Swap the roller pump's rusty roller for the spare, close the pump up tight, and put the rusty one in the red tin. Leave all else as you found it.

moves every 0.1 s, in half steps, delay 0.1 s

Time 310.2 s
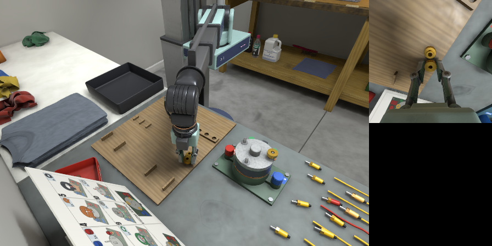C543 R493635356500600500597501478027e499580380

R509410500501456498500
R522390501500434500500
R546384500500414500500
R569392502500402500500
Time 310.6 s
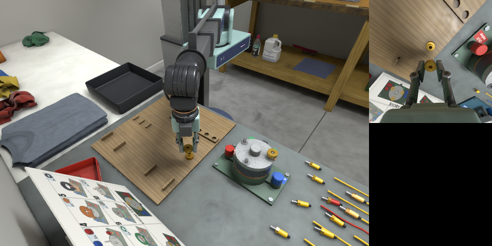C543 R495620356500600500600500504027e500569380

R599414504500396500500
R622440505500396500500
R637466505500402500500
R642486505500410500500
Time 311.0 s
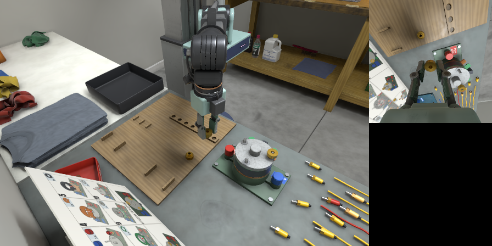C543 R512606357499600500581500559027e513555381

R632504503501418498500
R614518504501426498500
R577528503501442498500
R543530501500460500500
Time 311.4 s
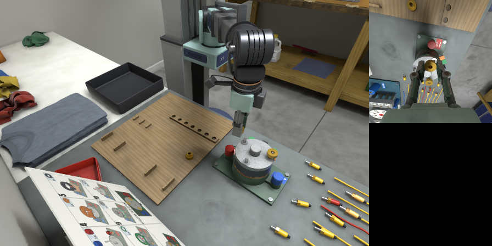C543 R533606357500600500545500590027e532554381

R517522501500478500500
hold
hold
hold
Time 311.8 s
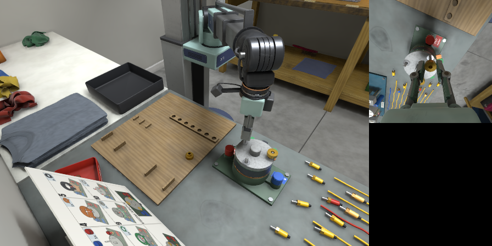C543 R537610358500600500532500595027e537558382

R498506499
R496510498
R496516498
R498518499
R500522500
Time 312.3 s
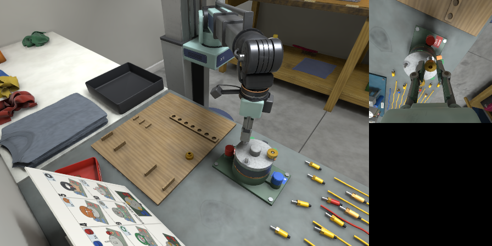C543 R536611357500600500532500595027e537559382

R500522500500508500500
R500516500500546500500
R500508500500590500500
R500504500500624500500
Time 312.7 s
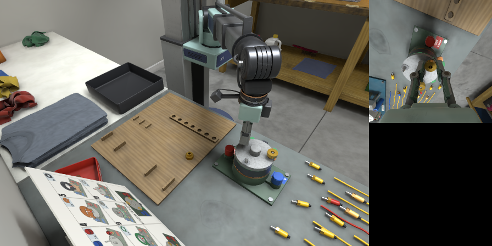C543 R537615357500600500538500592027e537562382

R500504500500640500500
R500504500500644500500
R498504499500644500500
R498504499499644502500
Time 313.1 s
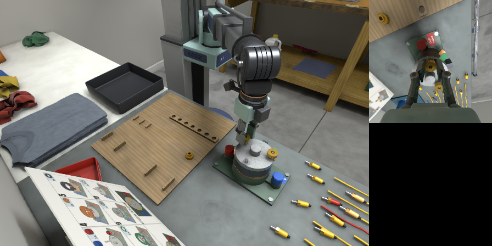C543 R537615357500600500591500542027e537562382

R498502499499644502500
R498502499499644502500
R498502499499646502500
R498502499499646502500
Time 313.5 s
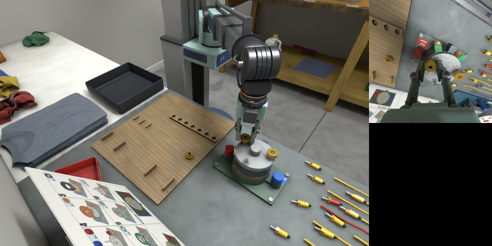C543 R537615357500600500593500462027e537562382

R498502499499646502500
R498502499499644502500
R498502499500644500500
R498502499500644500500
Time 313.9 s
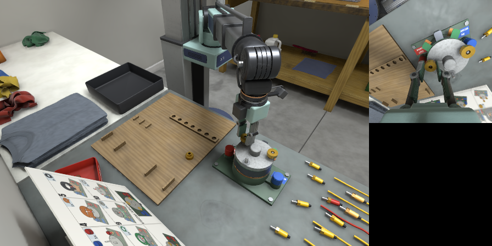C543 R537615357500600500534500406027e537562382

R498502499500644500500
R498502499500644500500
R497502501500644500500
R497502501500646500500
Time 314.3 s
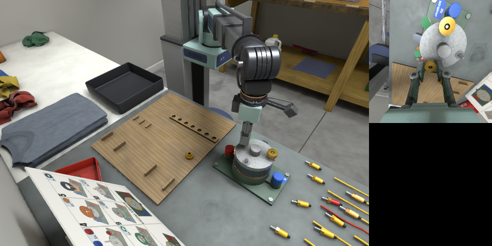C543 R537615357500600500454500411027e537562382

R497502501500638500510
R497502501502600501508
hold
hold
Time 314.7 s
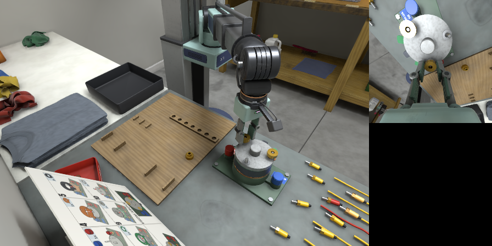C543 R536615357500600500405500468033e536562382

hold
R500496500
R500492500500492500500
R500490500500454500500
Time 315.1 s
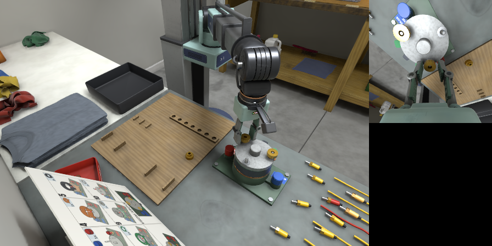C543 R536615357500600501403500476035e536562382

R500490500500410500500
R501492498500374500500
R503494499500360500500
R500494500500356500500
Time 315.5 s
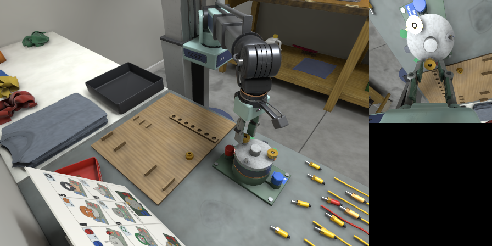C543 R536613357500600501420500440035e536561382

R500496500500356500500
R500496500500356500500
R500498500501356498500
R500500500501356498500
